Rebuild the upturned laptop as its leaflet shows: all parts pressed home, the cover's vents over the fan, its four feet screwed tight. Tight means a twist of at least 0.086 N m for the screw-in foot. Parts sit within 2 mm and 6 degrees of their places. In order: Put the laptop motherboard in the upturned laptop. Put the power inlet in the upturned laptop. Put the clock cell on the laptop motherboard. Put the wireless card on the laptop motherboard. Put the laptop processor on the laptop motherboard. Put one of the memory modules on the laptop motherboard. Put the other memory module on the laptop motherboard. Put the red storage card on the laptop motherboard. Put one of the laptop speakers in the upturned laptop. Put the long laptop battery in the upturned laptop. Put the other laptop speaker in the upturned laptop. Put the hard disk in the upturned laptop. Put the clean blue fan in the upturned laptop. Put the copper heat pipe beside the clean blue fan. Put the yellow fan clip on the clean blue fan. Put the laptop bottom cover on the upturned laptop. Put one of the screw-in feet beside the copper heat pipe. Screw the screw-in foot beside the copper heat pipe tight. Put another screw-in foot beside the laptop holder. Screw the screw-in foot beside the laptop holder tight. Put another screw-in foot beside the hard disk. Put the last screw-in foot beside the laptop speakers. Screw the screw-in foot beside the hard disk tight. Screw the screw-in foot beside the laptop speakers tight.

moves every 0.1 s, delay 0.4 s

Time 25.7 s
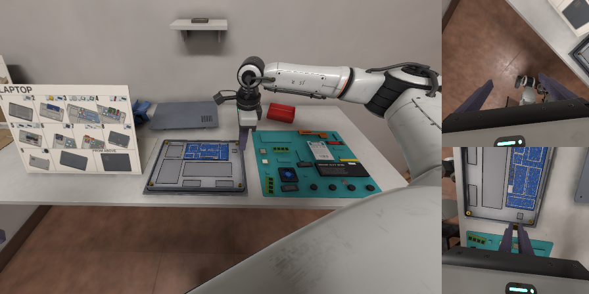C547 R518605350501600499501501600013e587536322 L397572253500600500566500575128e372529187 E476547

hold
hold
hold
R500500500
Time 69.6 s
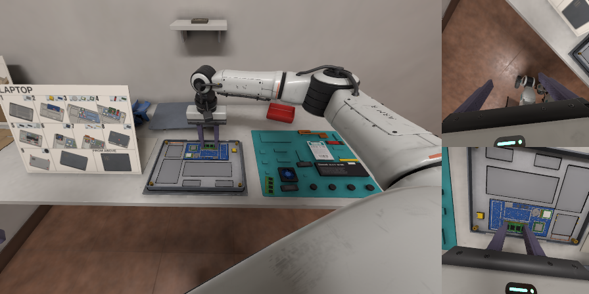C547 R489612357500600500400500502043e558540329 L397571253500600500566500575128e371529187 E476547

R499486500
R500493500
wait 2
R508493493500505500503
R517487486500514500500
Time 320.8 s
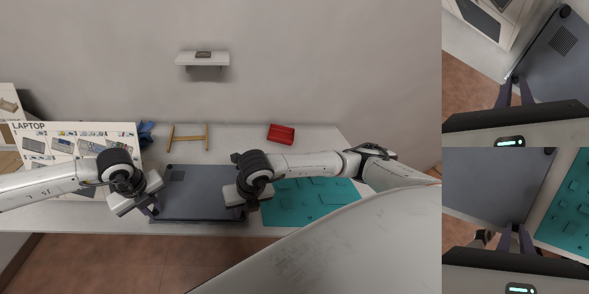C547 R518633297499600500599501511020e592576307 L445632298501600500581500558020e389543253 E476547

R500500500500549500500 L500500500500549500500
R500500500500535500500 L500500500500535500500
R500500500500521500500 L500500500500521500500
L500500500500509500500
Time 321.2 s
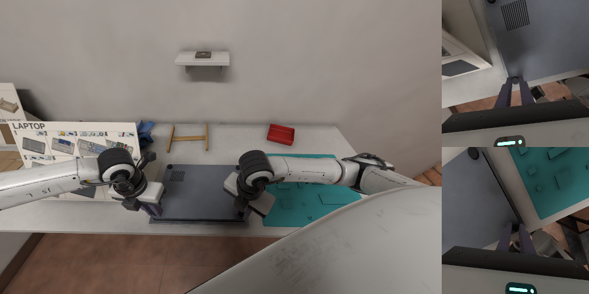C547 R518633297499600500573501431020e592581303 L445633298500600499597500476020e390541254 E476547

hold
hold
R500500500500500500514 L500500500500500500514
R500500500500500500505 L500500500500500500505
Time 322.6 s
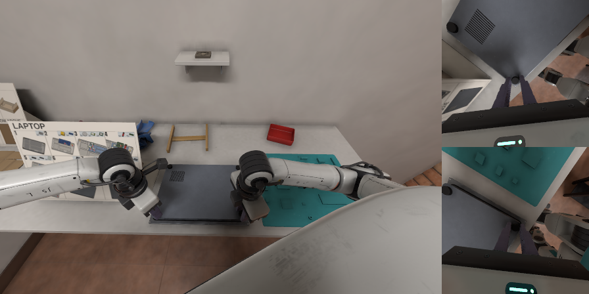C547 R518633297500600500536501407025e591586300 L445633298500600499577500436025e390540254 E476547

R500500500500444500500 L500500500500443500500
R500500500500444500500 L500500499500443500500
R500500500499443500500 L500500500500443500500
R500500500499443500500 L500500500500443500500
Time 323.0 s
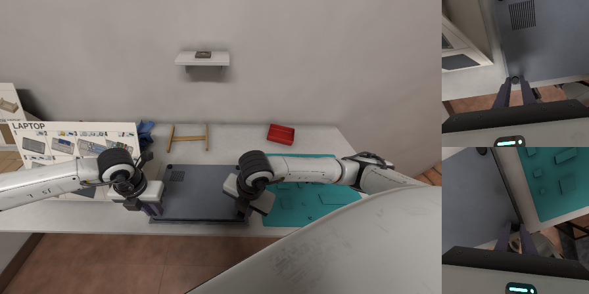C547 R518633297500600500591500458025e592580304 L445633298500600499600500508025e390542253 E476547

R500500500500443500500 L500500500500443500500
R500500500500443500500 L500500500500443500500
R501499500500444500500 L500500500500443500500
R500500500500444500500 L500500500500443500500
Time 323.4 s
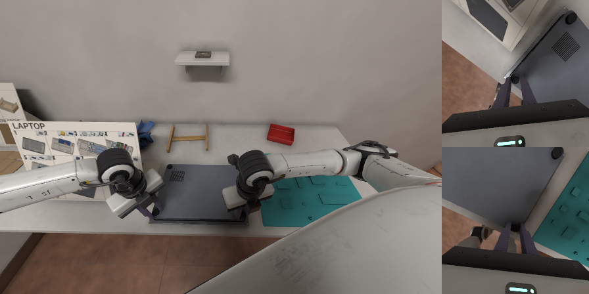C547 R518633297500600500591500541025e592574309 L445633298500600500559500581025e389544252 E476547

R500500500500443500500 L500500500500443500500e500504499
R500500500499443500500 L500500500500443500500
R500500500499443500500 L500500500500443500500
R500500500500443500500e499488506 L500500500500443500500
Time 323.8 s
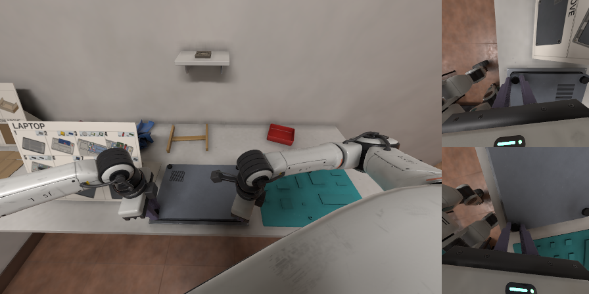C547 R518633297500600500528500596025e592570312 L445633298500600500477500597025e389547251 E476547

R500500500500444500500 L500501500500443500500
R500500500500444500500 L500500500500443501500
R500500500500443500500 L500500500500443501500
R500499500500443500500 L500500500500443500500
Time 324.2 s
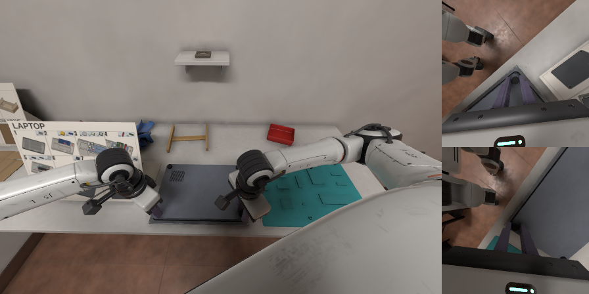C547 R518633297501600500445500584025e591565314 L445633298500600500411500545025e389549251 E476547

R500499500500443500500 L500501500500443500500e500505498
R500500500500443500500 L500500500500443500500
R500500500499444500500 L500500500500444501500
R500500500500444499500 L500500500500443501500
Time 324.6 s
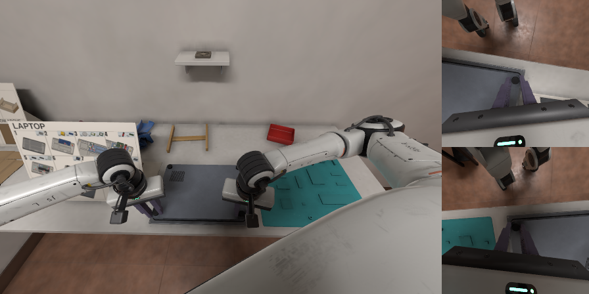C547 R518633297500600501401500513025e591561316 L445633298500600500408500461025e389553250 E476547

R500500500500445500500 L500500501500445500500
R500500500500457500500 L500500500500458500500
R500500500500472500500e497493503 L500500500500472500500
R500500500500486500500 L500500500500486500500
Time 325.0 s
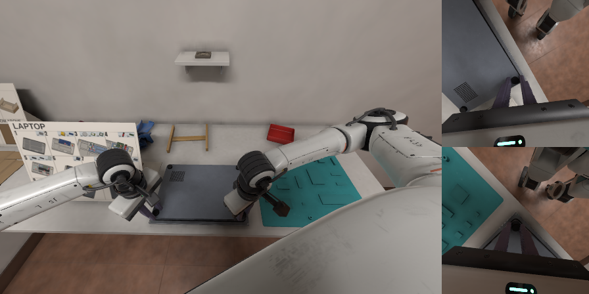C547 R518633297500600500426500433025e590557318 L445633298500600500469500405025e389556249 E476547

L500500500
hold
L500500500500500500500
hold
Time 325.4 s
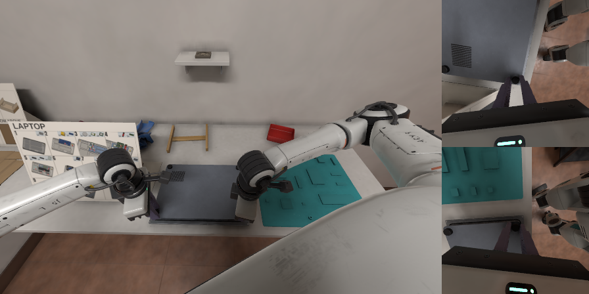C547 R518633297500600500481500402025e589554319 L445633298500600500533500406025e390560248 E476547

R500500500500500500492 L500500500500500500492
hold
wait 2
R500500500500500500492 L500500500500500500492
hold
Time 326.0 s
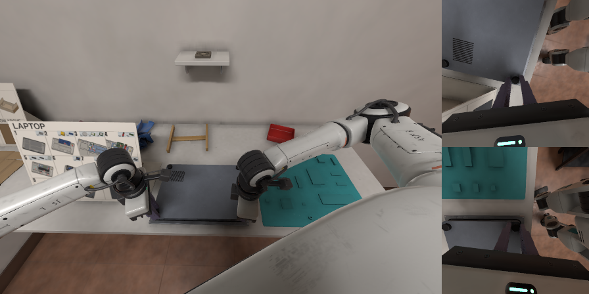C547 R518633297500600500485500401025e589553319 L445633298500600500537500407025e390560248 E476547

R500500500500504500492 L500500500500504500492
R500500500500524500500 L500500500500524500500e499493502
R500500501500545500500 L500500500500546500500
R500500501500555500500 L500500500500555500500
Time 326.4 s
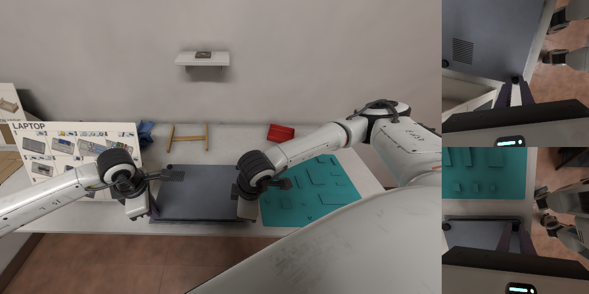C547 R518633297500600500485500401020e589553319 L445633298500600500537500407020e390560248 E476547

R500500501500557500500 L500500500500556500500
R500500501500557500500 L500500500500557500500
R500500501500557500500 L500500500500557500500
R500500501500557500500 L500500500500557500500e499490503
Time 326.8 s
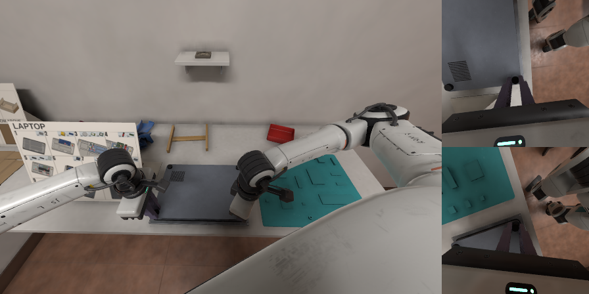C547 R518633297500600500442500418020e590555319 L445633298500600500491500400020e390558249 E476547

R501500501500557500500 L500500500500557500500
R501500501500557500500e501507496 L500500500500557500500
R501500501500557499500 L500500500500557500500
R501500501500557500500 L500500500500557500500
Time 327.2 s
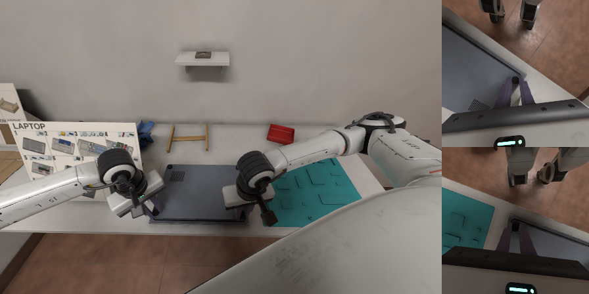C547 R518633297500600500400500491020e590559317 L445633299500600500419500442020e389554249 E476547

R501500501500557500500 L500500500500557500500
R502500501500557499500 L500500500500557500500
R502500501500557499500 L500500500500557500500
R502500500500557499500 L500500500500557500500
